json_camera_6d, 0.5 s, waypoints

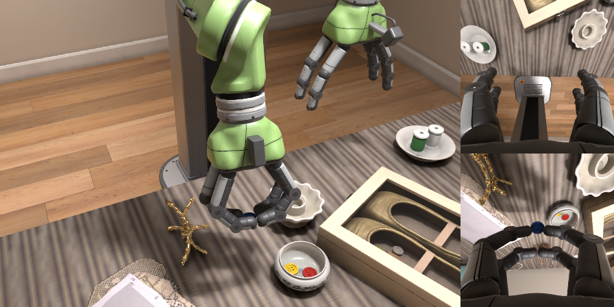R 30 95 613, 10 93 34, 95 -19 24, 15, tips 18 -15 131, 18 17 131, -18 8 126, -18 -8 126. L 191 -110 770, 0 78 63, -91 26 -32, 126, tips 18 74 147, 18 -74 147, -18 -74 147, -18 74 147. Camera 562, 0 -78 -63
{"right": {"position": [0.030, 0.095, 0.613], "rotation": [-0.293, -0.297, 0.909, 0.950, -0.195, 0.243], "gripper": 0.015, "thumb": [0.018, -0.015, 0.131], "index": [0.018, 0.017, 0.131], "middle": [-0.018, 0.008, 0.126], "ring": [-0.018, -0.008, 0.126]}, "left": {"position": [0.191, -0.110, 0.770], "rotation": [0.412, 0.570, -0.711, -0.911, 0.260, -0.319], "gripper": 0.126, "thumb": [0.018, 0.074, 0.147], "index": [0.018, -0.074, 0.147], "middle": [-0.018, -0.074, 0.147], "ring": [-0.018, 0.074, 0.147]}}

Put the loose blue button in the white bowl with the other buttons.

{"right": {"position": [0.100, 0.142, 0.618], "rotation": [-0.087, -0.124, 0.988, 0.995, -0.057, 0.080], "gripper": 0.000, "thumb": [0.018, -0.008, 0.127], "index": [0.018, 0.006, 0.126], "middle": [-0.018, 0.008, 0.126], "ring": [-0.018, -0.008, 0.126]}, "left": {"position": [0.191, -0.110, 0.769], "rotation": [0.412, 0.571, -0.710, -0.911, 0.260, -0.319], "gripper": 0.126, "thumb": [0.018, 0.074, 0.147], "index": [0.018, -0.074, 0.147], "middle": [-0.018, -0.074, 0.147], "ring": [-0.018, 0.074, 0.147]}}
